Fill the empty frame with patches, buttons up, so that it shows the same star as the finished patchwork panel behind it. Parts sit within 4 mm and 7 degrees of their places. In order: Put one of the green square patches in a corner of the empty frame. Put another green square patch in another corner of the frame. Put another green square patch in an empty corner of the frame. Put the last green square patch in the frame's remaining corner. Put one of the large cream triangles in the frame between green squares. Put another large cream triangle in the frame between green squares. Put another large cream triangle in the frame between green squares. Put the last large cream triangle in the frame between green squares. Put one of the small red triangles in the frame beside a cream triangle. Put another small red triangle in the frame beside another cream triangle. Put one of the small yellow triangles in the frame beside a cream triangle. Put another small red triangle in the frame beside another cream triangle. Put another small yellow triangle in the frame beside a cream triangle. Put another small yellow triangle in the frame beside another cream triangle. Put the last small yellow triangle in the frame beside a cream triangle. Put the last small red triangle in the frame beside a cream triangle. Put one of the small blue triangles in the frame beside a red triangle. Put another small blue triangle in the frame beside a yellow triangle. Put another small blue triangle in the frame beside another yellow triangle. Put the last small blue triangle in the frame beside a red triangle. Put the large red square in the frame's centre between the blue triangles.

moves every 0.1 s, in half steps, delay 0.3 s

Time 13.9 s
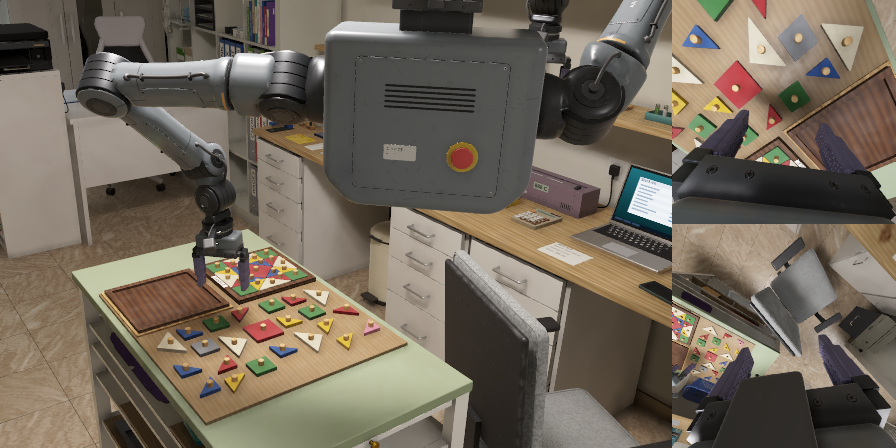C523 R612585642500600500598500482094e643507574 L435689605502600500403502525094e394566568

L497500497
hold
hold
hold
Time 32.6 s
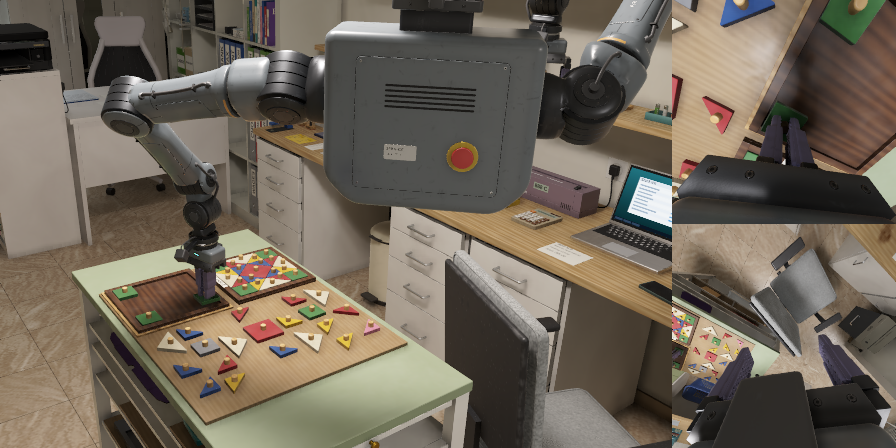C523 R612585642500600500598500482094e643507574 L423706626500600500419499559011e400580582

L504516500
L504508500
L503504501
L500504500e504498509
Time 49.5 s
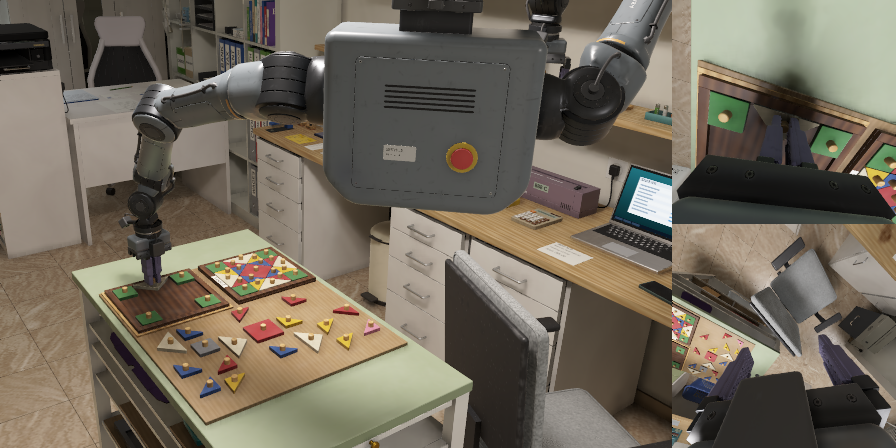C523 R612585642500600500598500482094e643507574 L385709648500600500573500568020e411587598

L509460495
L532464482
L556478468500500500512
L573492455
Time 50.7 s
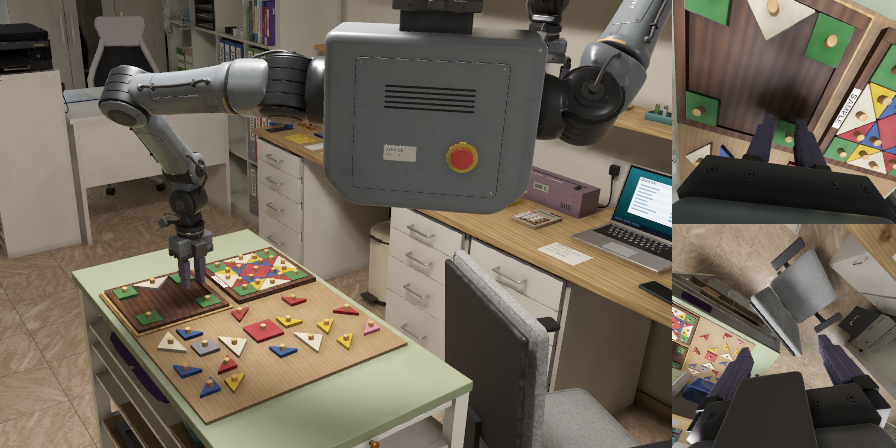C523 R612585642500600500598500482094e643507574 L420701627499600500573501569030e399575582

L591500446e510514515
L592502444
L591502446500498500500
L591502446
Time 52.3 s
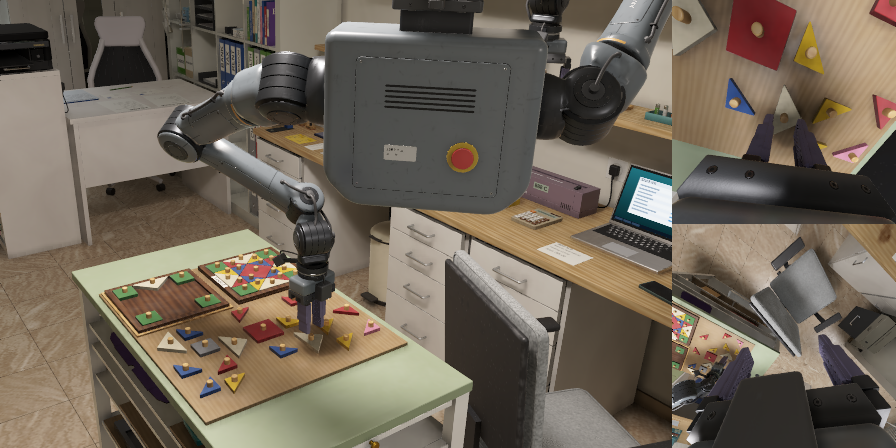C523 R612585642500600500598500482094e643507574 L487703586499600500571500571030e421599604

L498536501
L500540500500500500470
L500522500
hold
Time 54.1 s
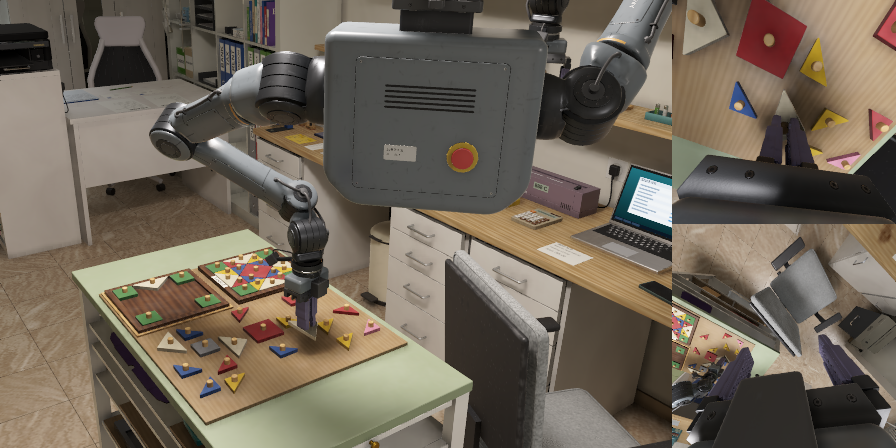C523 R612585642500600500598500482094e643507574 L482701588500600500558500581011e414594599

L430500524500464500500
L430500524500466500500
L430500524500466500500
L432498524500464500500
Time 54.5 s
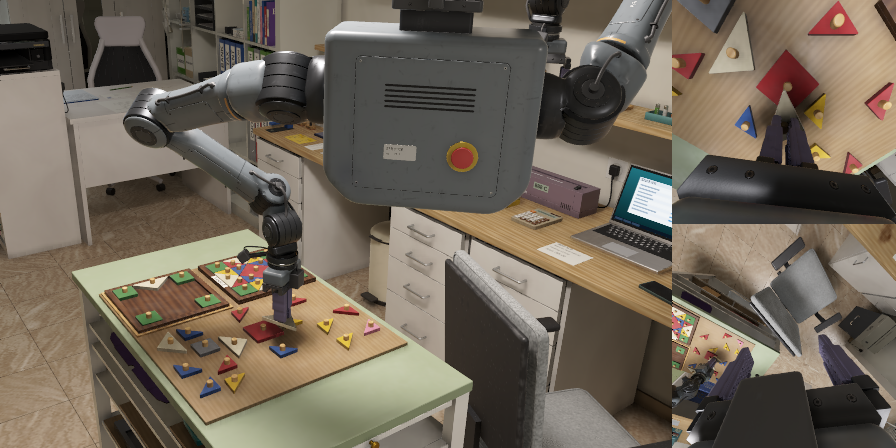C523 R612585642500600500598500482094e643507574 L467701594499600500533500594011e404585589

L430500524500464500500
L430500524500466500500
L432500524500466500500
L432500524500464500500
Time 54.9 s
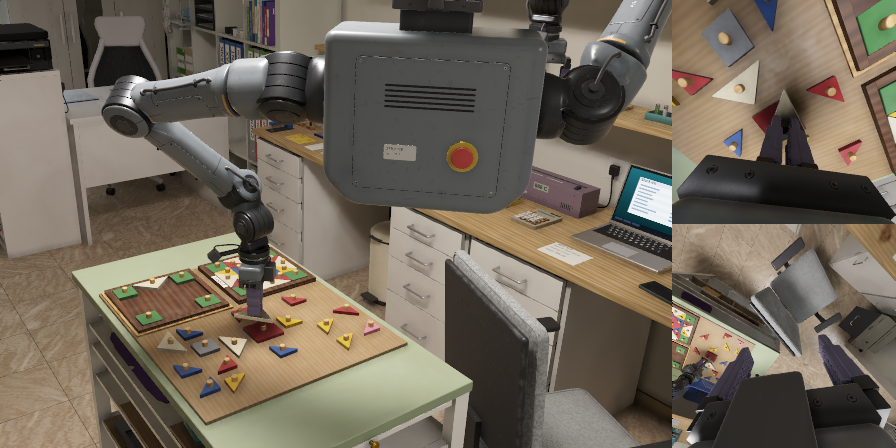C523 R612585642500600500598500482094e643507574 L451701599500600500506500600011e399578581

L430500524502464499500
L430498524503464501500
L430498524501464502500
L431500526500466500500
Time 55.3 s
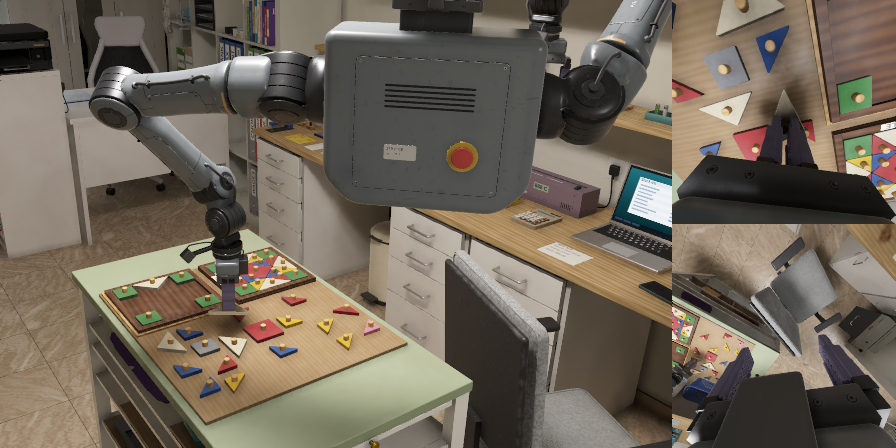C523 R612585642500600500598500482094e643507574 L436701605500600500479500598011e396573575

L434500523500466500500
L438500522500464500500
L447502518500468500500
L459508516500472500500
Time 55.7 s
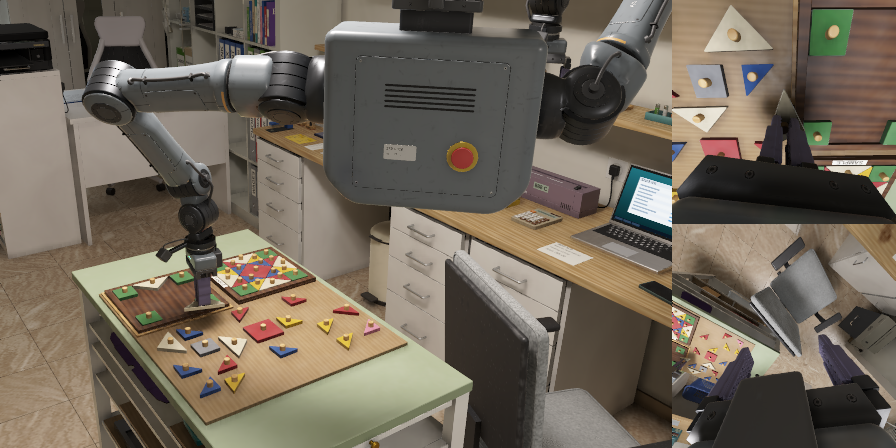C523 R612585642500600500598500482094e643507574 L420701610500600500453500588011e395571573

L478520509500482500500
L493528503501492502500
L498520501
L500506500
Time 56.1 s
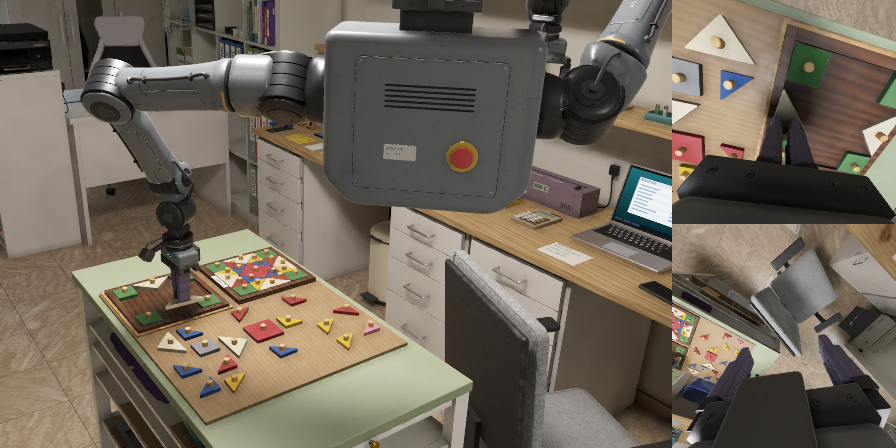C523 R612585642500600500598500482094e643507574 L409702614500600500434500575011e396572573

L500500500500500500500
L500500500
L500502500
L500508500
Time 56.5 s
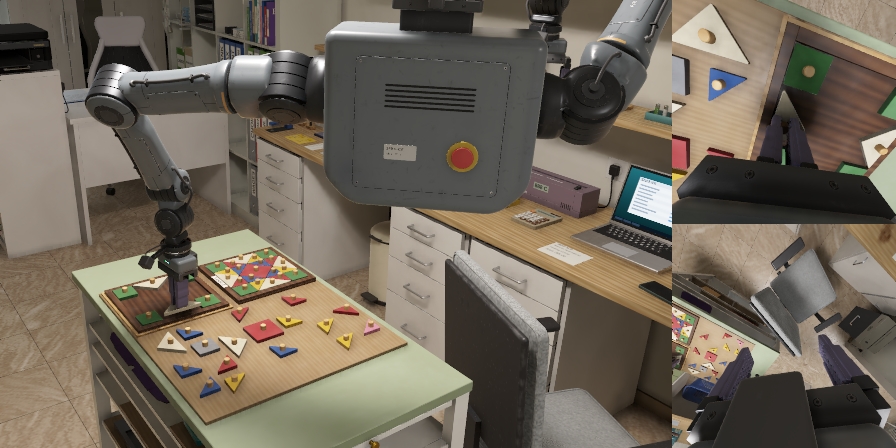C523 R612585642500600500598500482094e643507574 L409705614499600500432499574011e396573575

L502516499500502500500
L503514497
L503508497
L501504497
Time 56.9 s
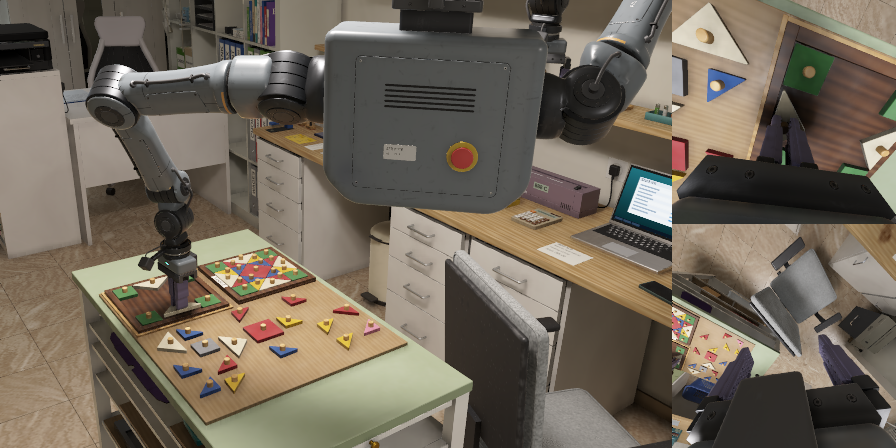C523 R612585642500600500598500482094e643507574 L409707614499600500433499574011e397574576

L502506499
hold
hold
L501502497500502500510
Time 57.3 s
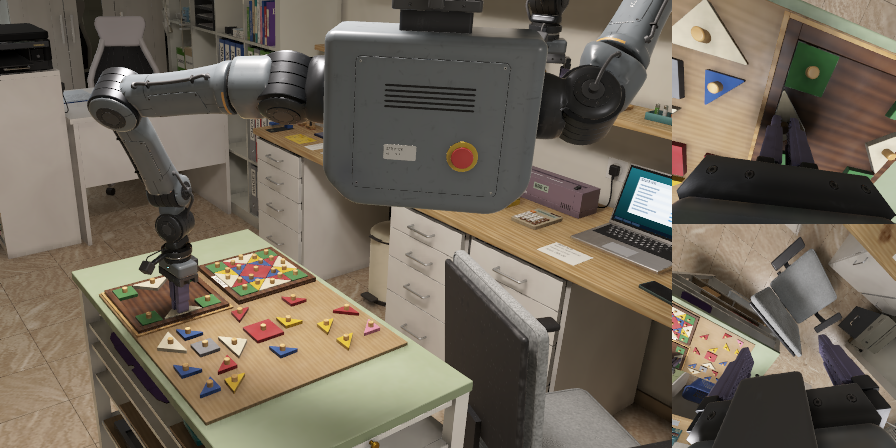C523 R612585642500600500598500482094e643507574 L409709614499600500433499574011e397575576

L501502497500502500507
hold
hold
hold
hold
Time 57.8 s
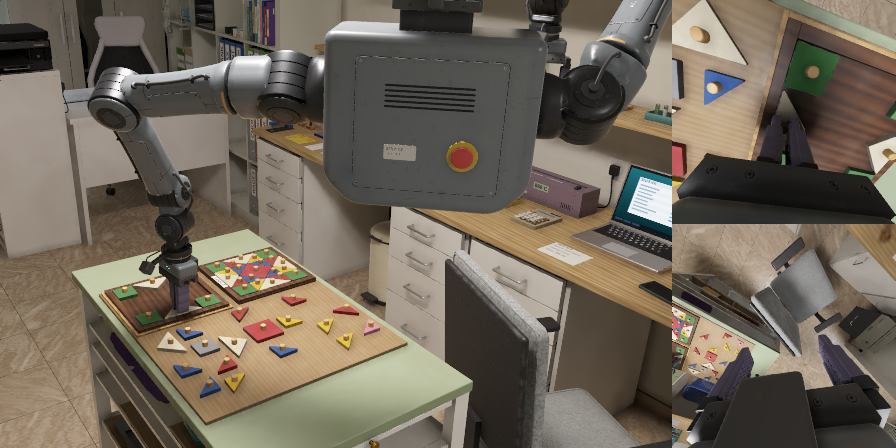C523 R612585642500600500598500482094e643507574 L409709614499600500433499574011e397575576

L499490503
L498470501
L510460492500498500500
L529466474
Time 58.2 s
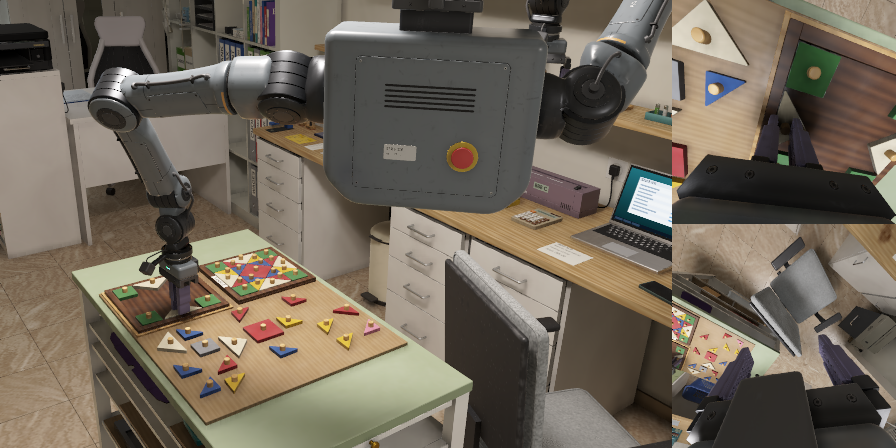C523 R612585642500600500598500482094e643507574 L410709613499600500433499575018e397575576

L549478456499498498512
L563492440500496500500
L573500432
L580502429499498498500
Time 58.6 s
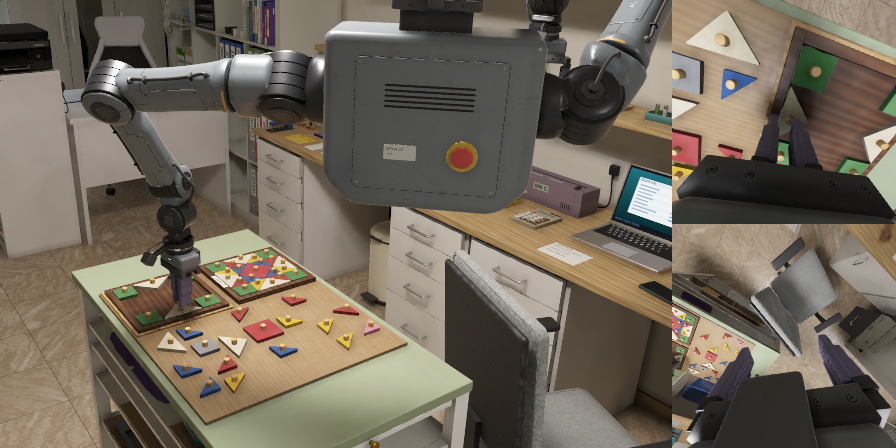C523 R612585642500600500598500482094e643507574 L414701610499600500433499574018e395570571

L580500429499498498500
L576500430500496500500
L568506438
L554514450500498500500
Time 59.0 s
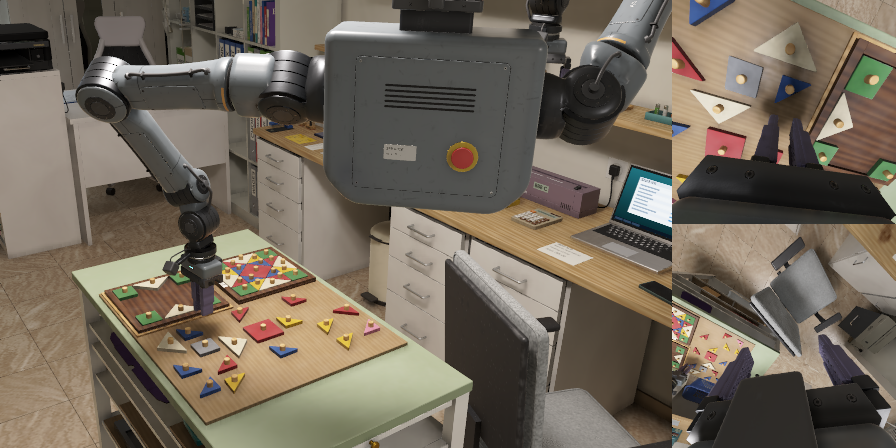C523 R612585642500600500598500482094e643507574 L430701595500600500431500572030e394570569

L535516468
L516508485
hold
hold
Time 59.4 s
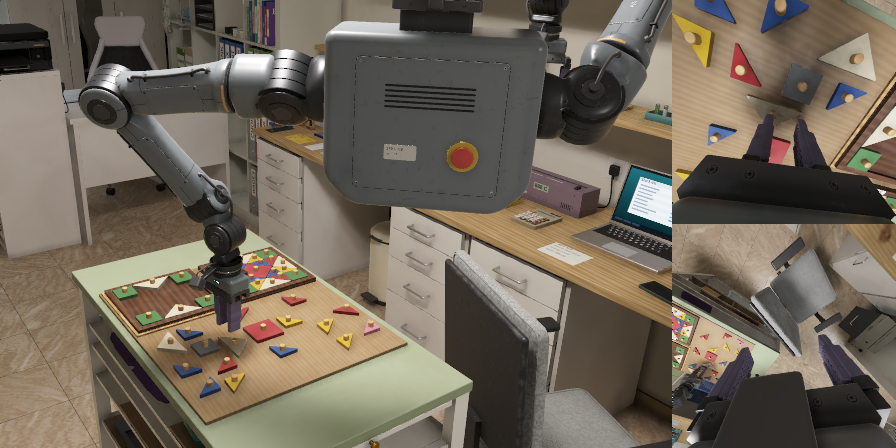C523 R612585642500600500598500482094e643507574 L444703582499600500429499571030e395575572

hold
hold
L500524500
L500546500500500500470
L502536499
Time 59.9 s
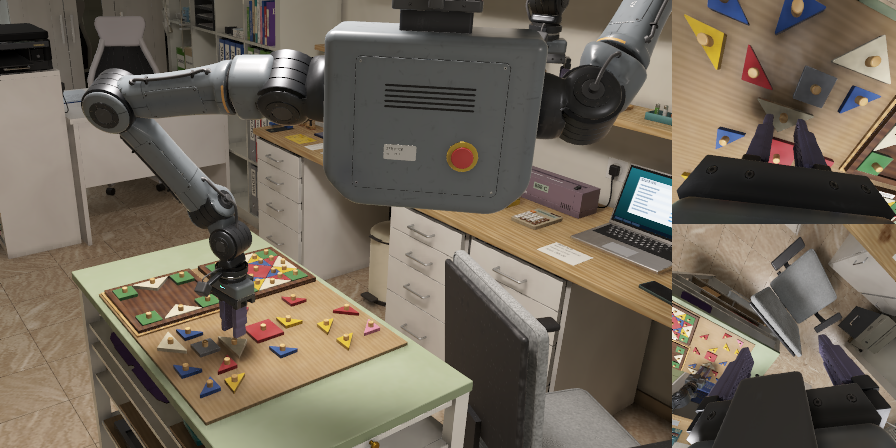C523 R612585642500600500598500482094e643507574 L445703581499600500429499571030e396575572

hold
L498502501
hold
hold
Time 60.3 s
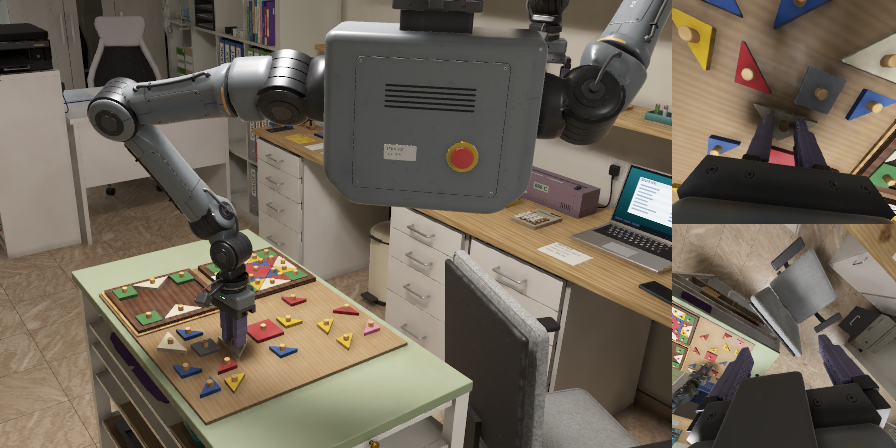C523 R612585642500600500598500482094e643507574 L445710581499600500429500571025e397580575

hold
hold
L500480500
L498462501
L481458512
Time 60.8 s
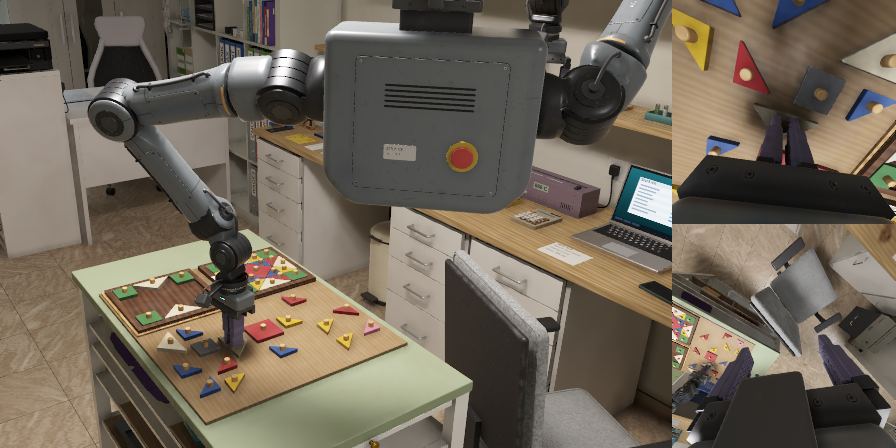C523 R612585642500600500598500482094e643507574 L445710581499600500429500571011e397580575

L462464523
L441478535
L428494542
L422500547500502500500
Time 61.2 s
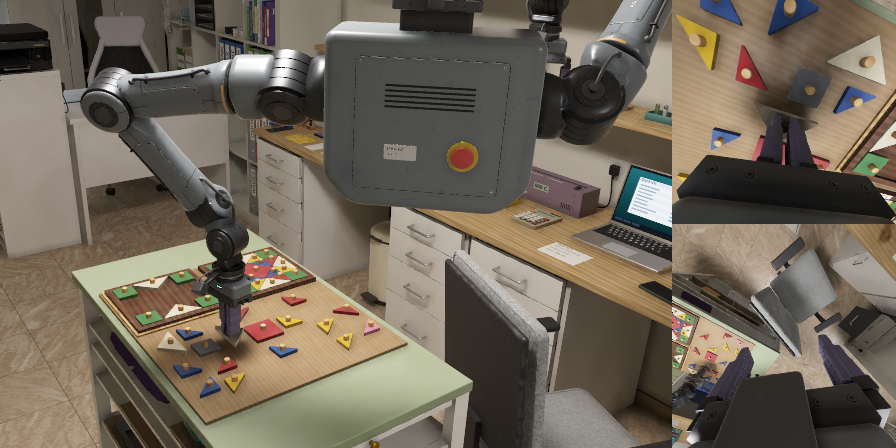C523 R612585642500600500598500482094e643507574 L441702584499600500429499571011e395572570

L418500548
L418498548
L418500548
L418500548
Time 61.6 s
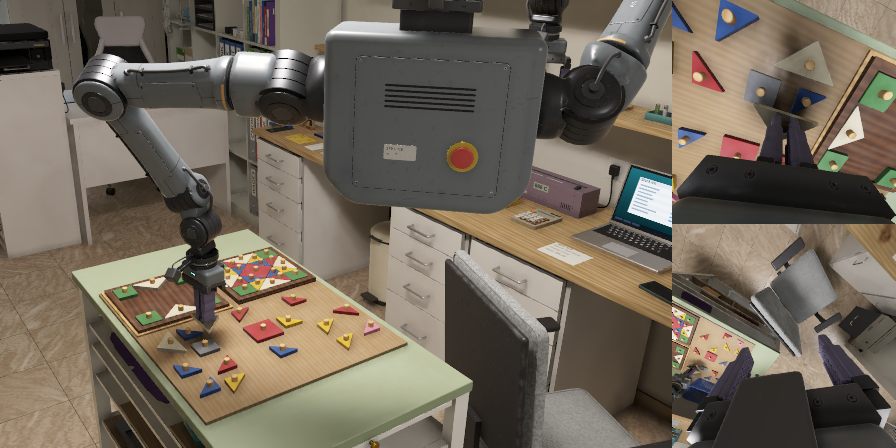C523 R612585642500600500598500482094e643507574 L423701594500600500430500572011e394567567

L418500548
L418500550
L420500549500502500500
L422498547
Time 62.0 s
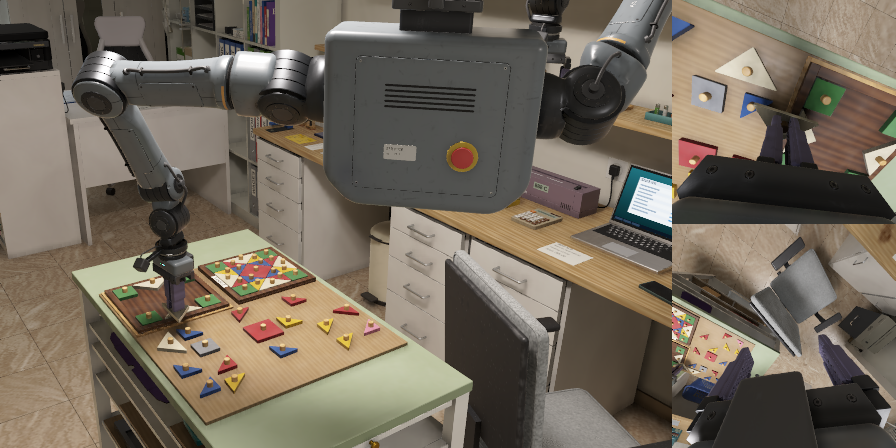C523 R612585642500600500598500482094e643507574 L405701604500600500430500572011e394567567

L425500544
L439502536
L455508528
L472520517
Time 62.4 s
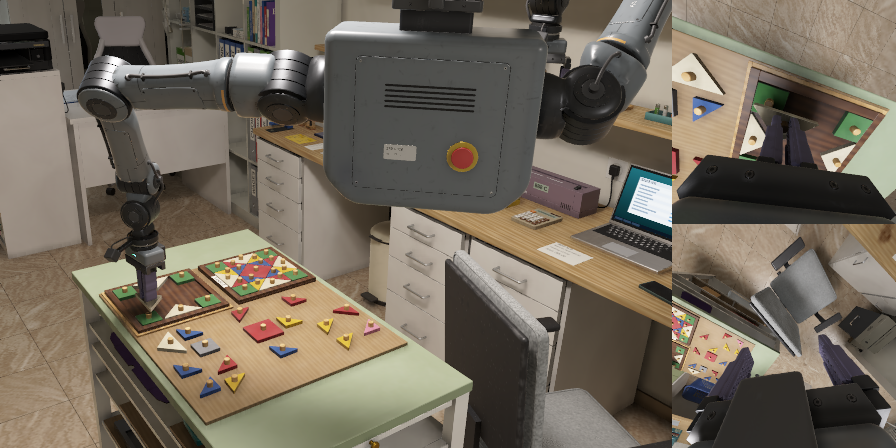C523 R612585642500600500598500482094e643507574 L387701615500600500431500572011e395570571

L489528506
L498520501
hold
hold
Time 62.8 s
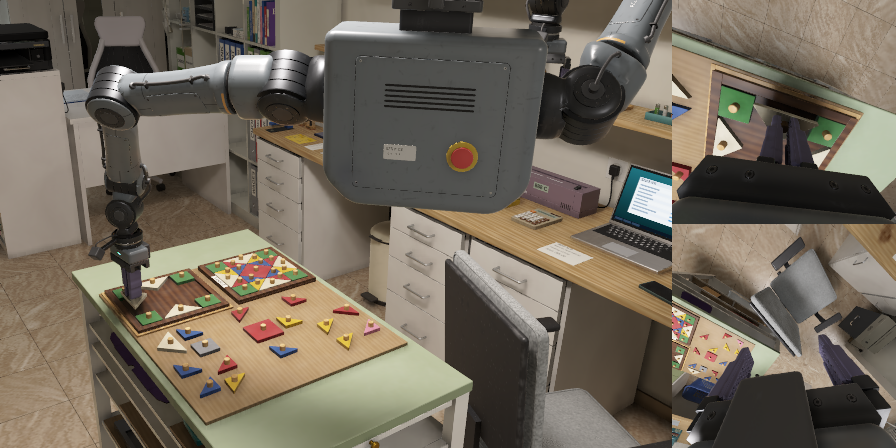C523 R612585642500600500598500482094e643507574 L381705619500600500431500572011e397575575

hold
L499508498
L497516497
L497514497
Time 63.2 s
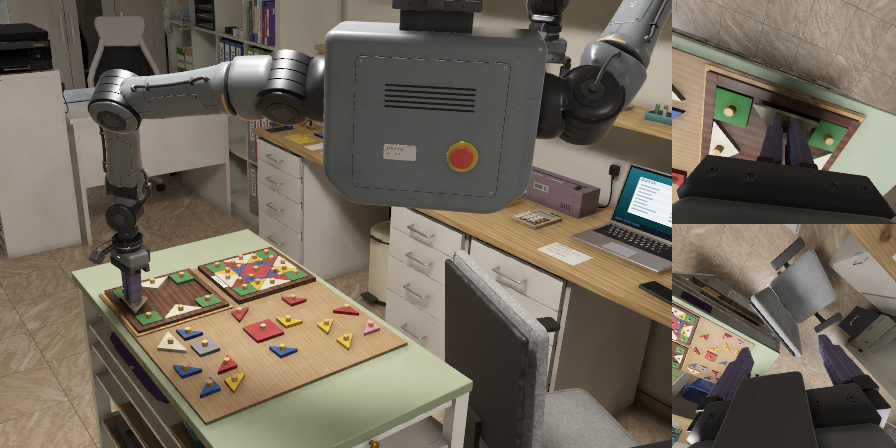C523 R612585642500600500598500482094e643507574 L381705619500600500431500572011e397576576

L499508498
L497506499
L499506498
hold
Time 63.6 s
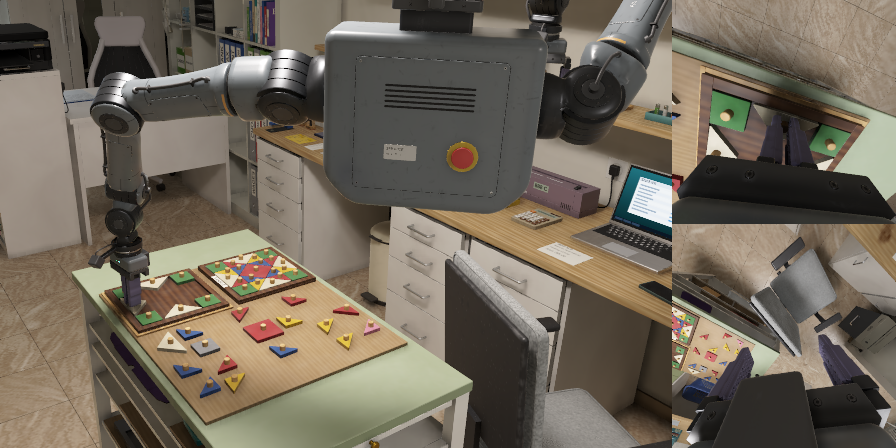C523 R612585642500600500598500482094e643507574 L380708619500600500431500572011e397578577

L500502500
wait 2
L500502500500502500510
L500502500500502500507
hold
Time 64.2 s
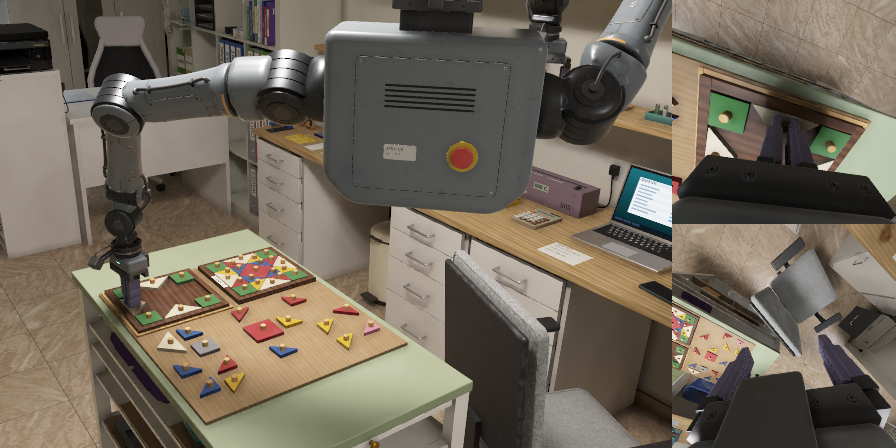C523 R612585642500600500598500482094e643507574 L380709619500600500431500572011e398578577

hold
hold
hold
L500490500
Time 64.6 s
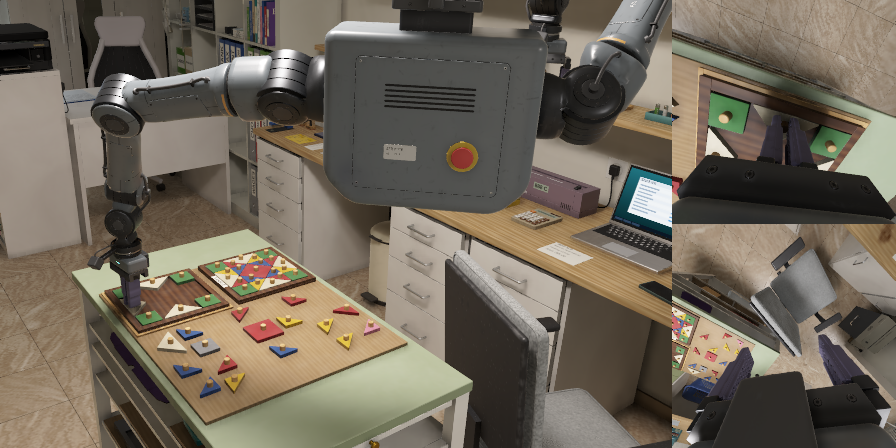C523 R612585642500600500598500482094e643507574 L380709619500600500431500573018e398578577

L500470500
L508460488
L525466469500498500500
L543480450500498500512
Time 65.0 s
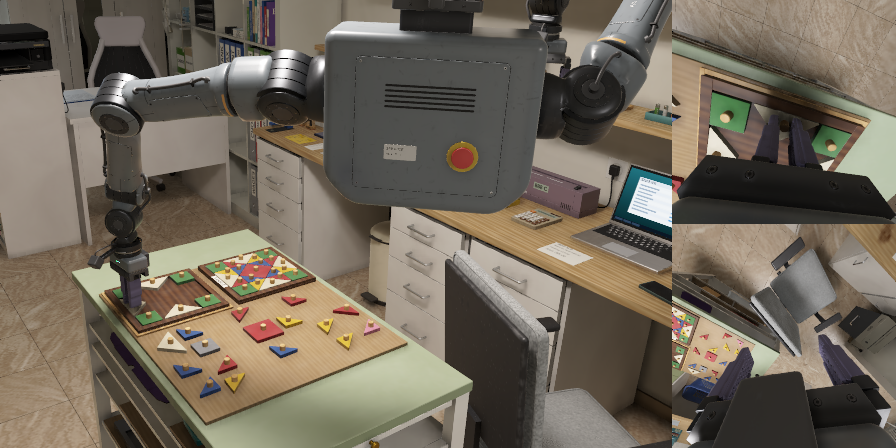C523 R612585642500600500598500482094e643507574 L380706619500600500431500573018e397576576

L554492433
L562498421500498500500
L567500417
Re500500500 L567502417e495478470
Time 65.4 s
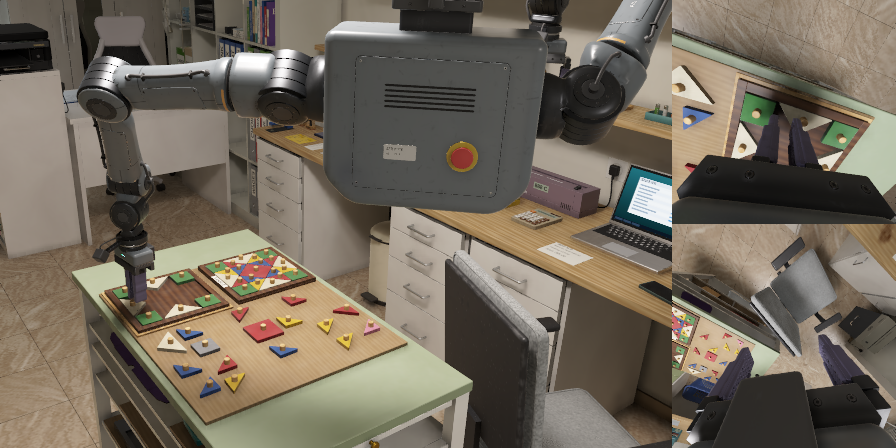C523 R612585642500600500598500482094e643507574 L388701608499600500431500572018e394567568

L566502419
L559506431499498498500
L546514440
L529516463
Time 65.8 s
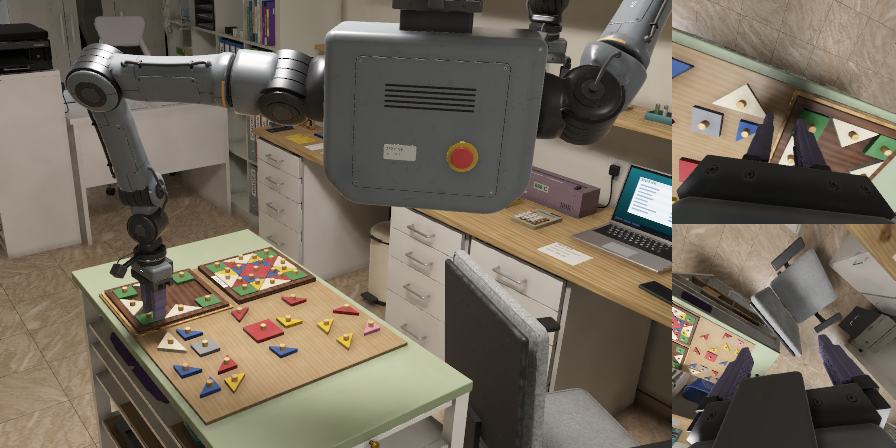C523 R612585642500600500598500482094e643507574 L403701590499600500430499571030e393562562

L513508484500500500500
hold
hold
hold
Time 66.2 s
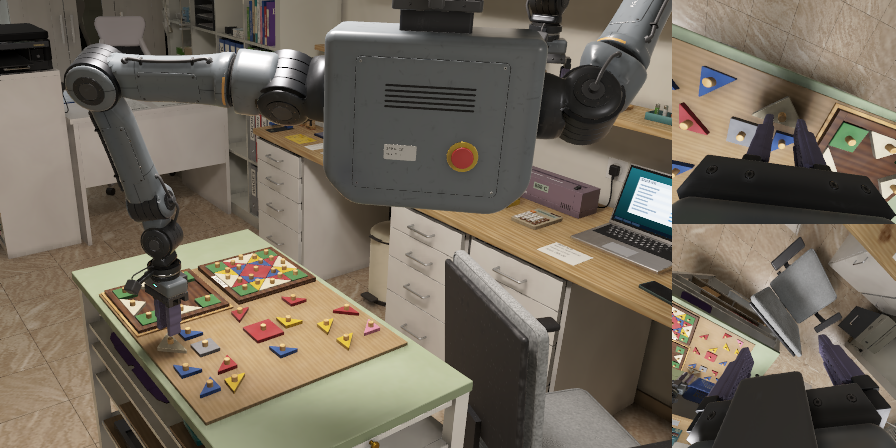C523 R612585642500600500598500482094e643507574 L410703581499600500429500571030e393562562

L500524500
L499544498500500500470
L501536497
L497514499
L498502501
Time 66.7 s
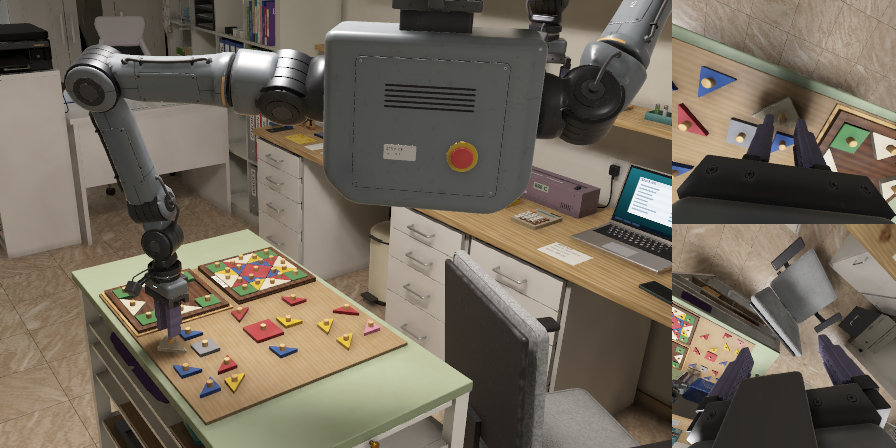C523 R612585642500600500598500482094e643507574 L410707581500600500429500571030e393566565

hold
hold
hold
hold
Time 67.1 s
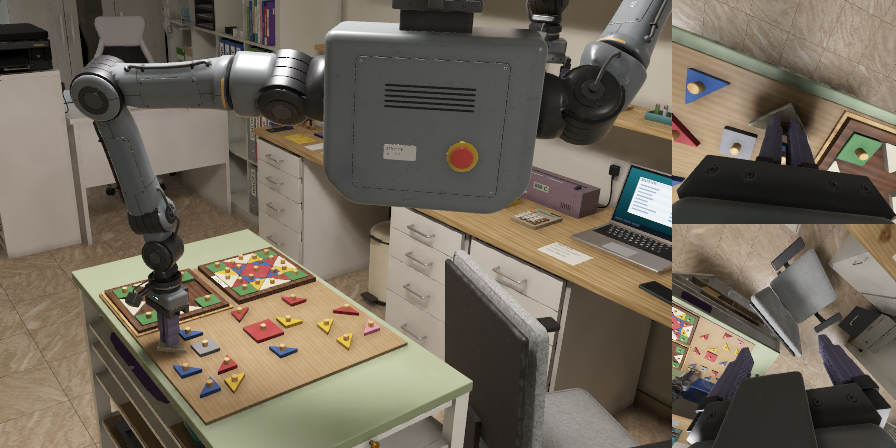C523 R612585642500600500598500482094e643507574 L410710580500600500429500571011e393568566

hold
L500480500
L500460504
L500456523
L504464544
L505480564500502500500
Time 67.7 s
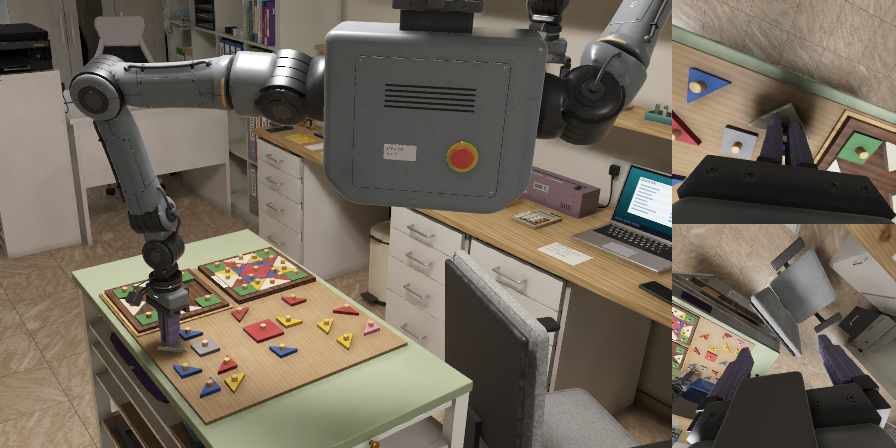C523 R612585642500600500598500482094e643507574 L410707581499600500429500571011e393564563

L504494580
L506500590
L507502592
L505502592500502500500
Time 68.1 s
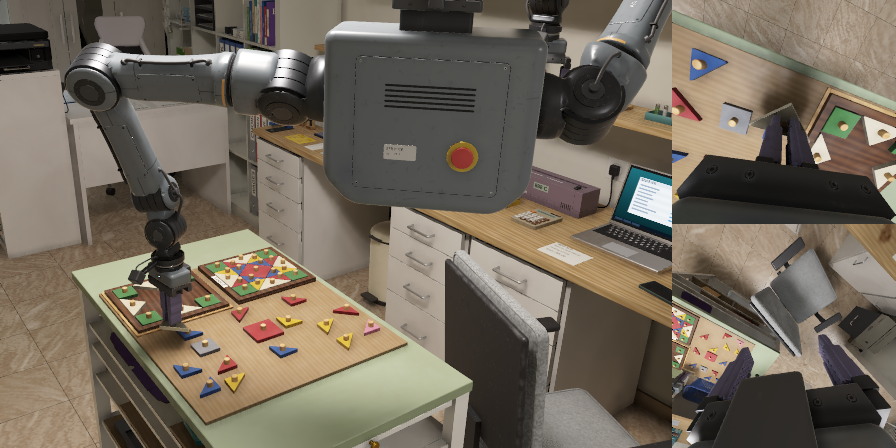C523 R612585642500600500598500482094e643507574 L411701592499600500430500571013e393564564

L507500592
L505498592
L506500590
L505500588
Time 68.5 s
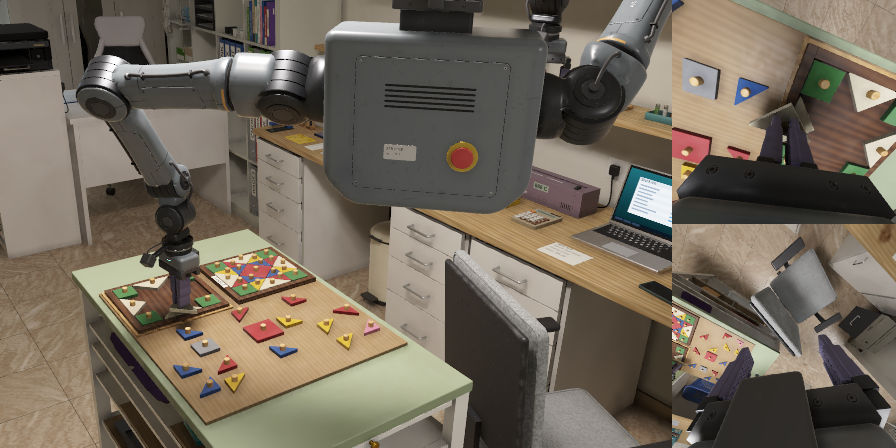C523 R612585642500600500598500482094e643507574 L412701612500600500431500572011e395571573

L506500583500502500500e525528550
L504504571e525520550
L503508554e522518541
L501518530e517520523
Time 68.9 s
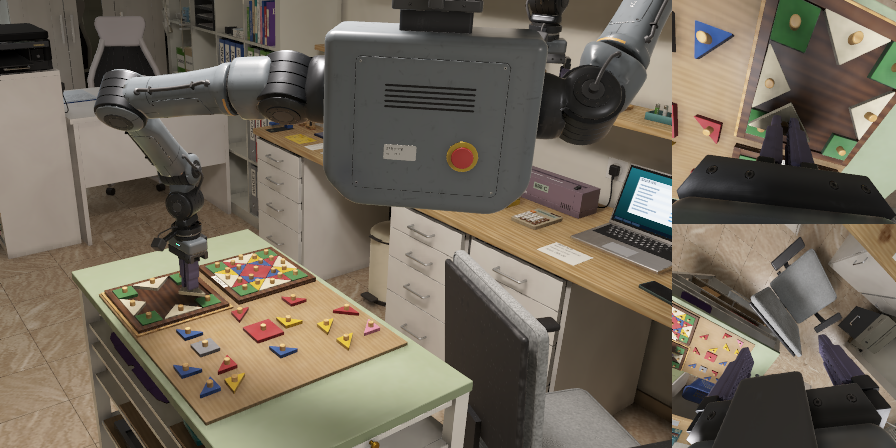C523 R612585642500600500598500482094e643506574 L413701632500600500431500572011e400579584

L500528511
L501522502
hold
hold
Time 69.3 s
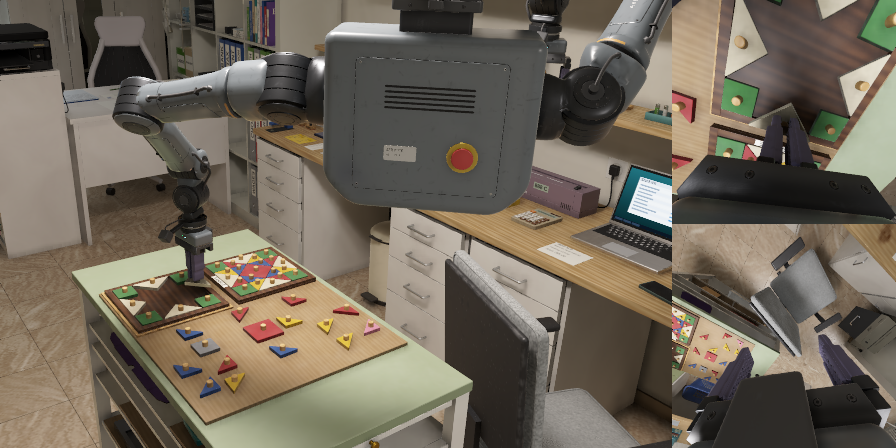C523 R612585642500600500598500482094e643506574 L414704642500600500431500573011e405583590

hold
L500510500
L498516501
L500514500
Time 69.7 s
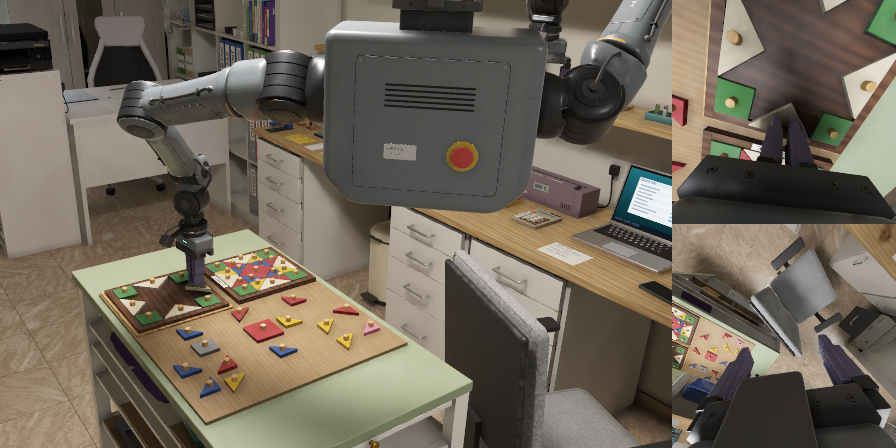C523 R612585642500600500598500482094e643507574 L414705642500600500431500573011e405584590

L503508501
L503506501
hold
L500504500
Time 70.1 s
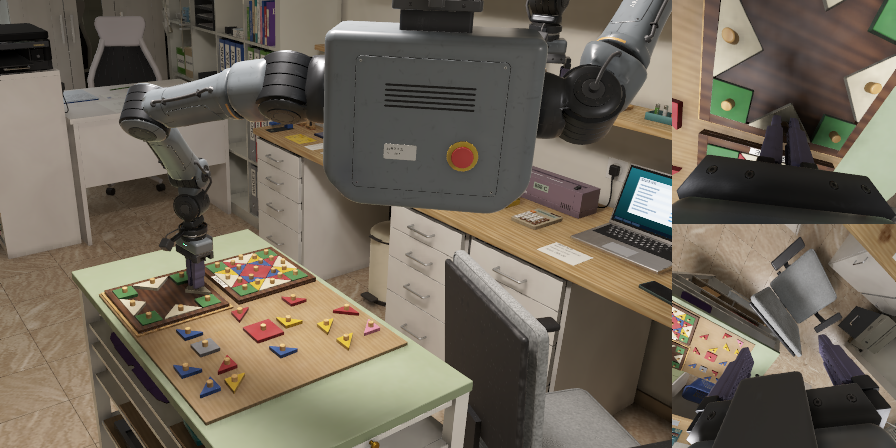C523 R612585642500600500598500482094e643507574 L414708643500600500431500573011e406585591

hold
hold
L500504500500500500510
L500504500500500500507
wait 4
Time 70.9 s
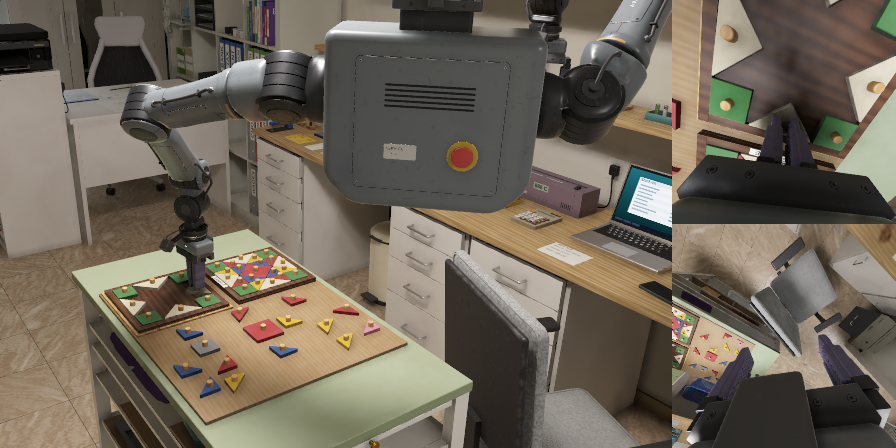C523 R612585642500600500598500482094e643507574 L414709643500600500431500573013e406585591

L500488500
L502470499
L514460497
L536466493500502500500
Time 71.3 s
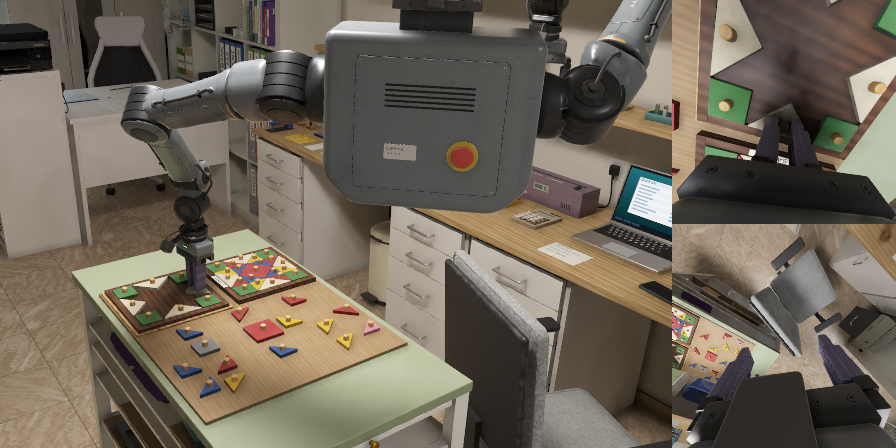C523 R612585642500600500598500482094e643507574 L414708643500600500431500573018e406585591

L563480485500504500512
L584492479500504500500
L598498476500504500500
L604502476500504500500
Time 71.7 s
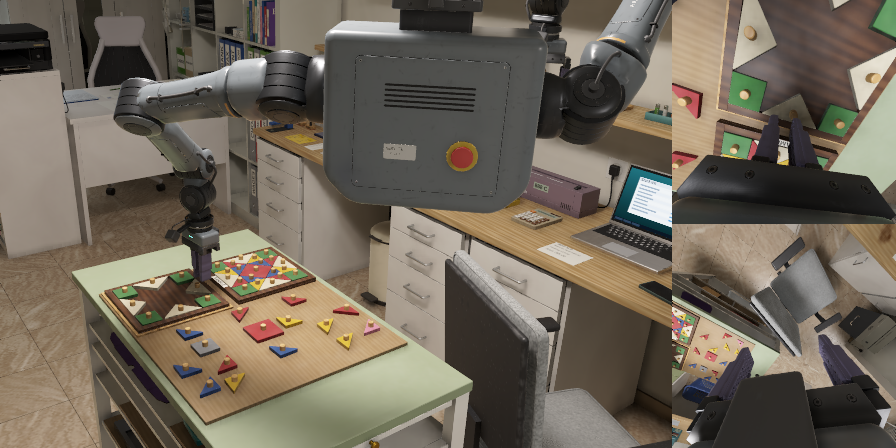C523 R612585642500600500598500482094e643507574 L422701641500600500432500574018e404582589

L604502476500506500500e519514527
L606500475
L604500476500504500500
L606502475497504499500
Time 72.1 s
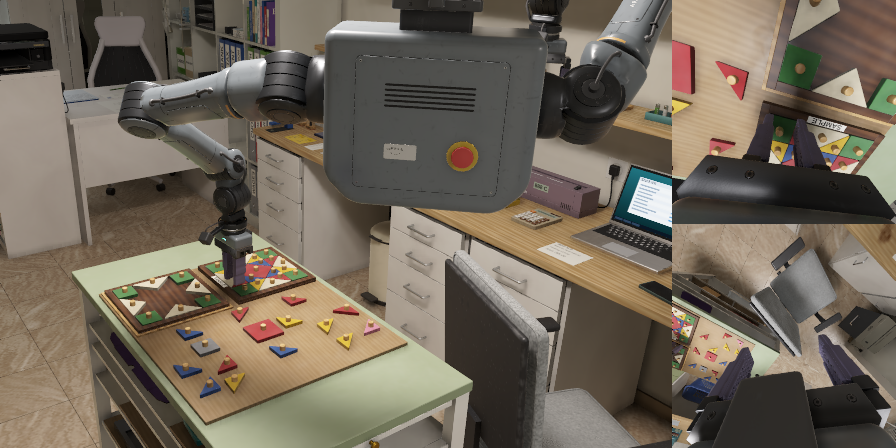C523 R612585642500600500598500482094e643507574 L445701635499600500435499576030e406584593

L606502475497504499500
L604500476500506500500
L604500476e554534541
L606500475500504500500e562532545
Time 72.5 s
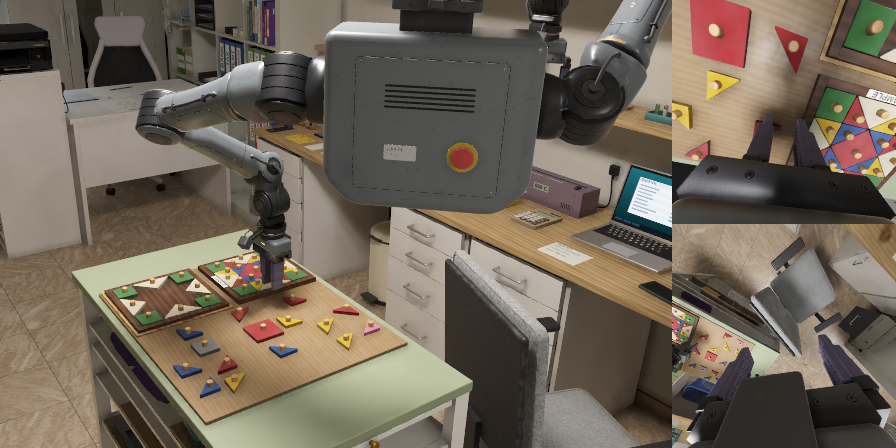C523 R612585642500600500598500482094e643507574 L468701630500600500437500578030e414591600

L602500476500504500500e568532543
L600502475500504500500
L588506479500504500500
L571514484500504500500
